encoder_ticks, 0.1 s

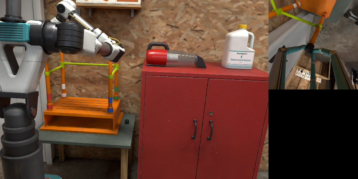R joints 84 22 -48 121 85 -91 -77, 547 128 1004, 11 61 -78, -98 20 1, 16, tips 0 -37 201, 3 0 197, -3 0 197. Torso joints 205. Base. Camera -821 -520 1154, 96 6 -28, 7 -100 3
3004,2300,1500,3426,3010,1016,1168,16,0,-37,201,3,0,197,-3,0,197,205,0,0,2048

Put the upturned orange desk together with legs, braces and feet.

2993,2304,1496,3432,3002,1021,1165,20,0,-14,196,-8,-14,190,8,-17,189,205,0,0,2048
